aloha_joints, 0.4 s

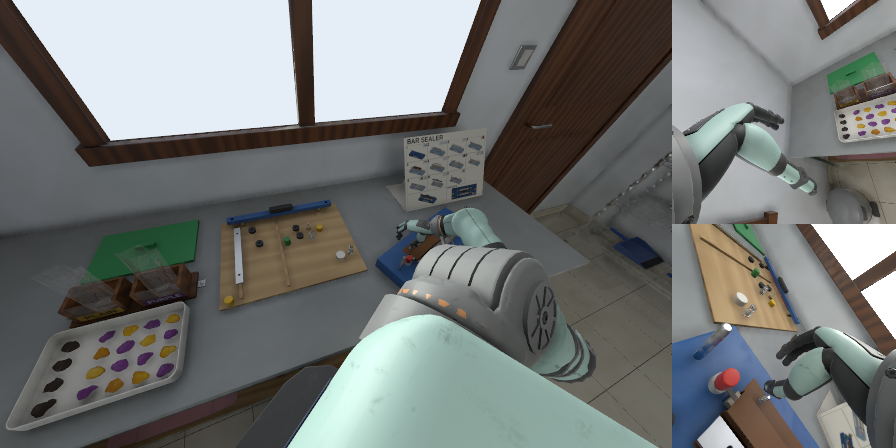R joints -39 29 50 106 101 -71 -30, 159 -589 901, 16 -6 -99, 99 2 16, 33, tips 12 16 104, 20 62 105, 5 62 106. L joints 12 130 20 107 143 -82 55, 386 328 1345, 0 0 -100, -100 0 0, 81, tips 13 10 103, 18 -89 104, 3 -90 105. Torso joints 319. Base. Head -52 44. Camera 68 -65 1450, 41 -57 -72, -79 -62 4
[0.218, 2.271, 0.356, 1.867, 2.495, -1.438, 0.968, 1.00, 0.013, 0.010, 0.103, 0.018, -0.089, 0.104, 0.003, -0.090, 0.105, -0.684, 0.505, 0.874, 1.858, 1.759, -1.232, -0.527, 0.41, 0.012, 0.016, 0.104, 0.020, 0.062, 0.105, 0.005, 0.062, 0.106, 0.319, 0.000, 0.000, 0.000, -0.906, 0.767]

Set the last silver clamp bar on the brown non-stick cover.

[0.218, 2.272, 0.356, 1.865, 2.497, -1.439, 0.967, 1.00, 0.013, 0.010, 0.103, 0.018, -0.089, 0.104, 0.003, -0.090, 0.105, -0.560, 0.585, 0.691, 1.958, 1.645, -1.270, -0.373, 0.41, 0.012, 0.016, 0.104, 0.019, 0.062, 0.105, 0.005, 0.062, 0.105, 0.318, 0.000, 0.000, 0.000, -0.906, 0.767]
